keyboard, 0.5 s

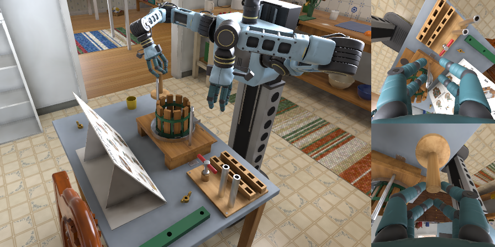R -91 544 1153, 45 86 -23, 44 0 90, 22, tips 19 -18 131, 19 20 131, -19 7 127, -19 -7 127. L 123 443 726, 0 100 0, -35 0 -94, 22, tips 19 19 131, 19 -19 131, -19 -19 131, -19 18 131. Base. Camera 734, 2 59 81, 100 -4 0

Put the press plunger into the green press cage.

R> a1 s1 x15 middle 0 1 0 ring 0 -1 0 L> a1 f1 s1 B 70 23 0.1
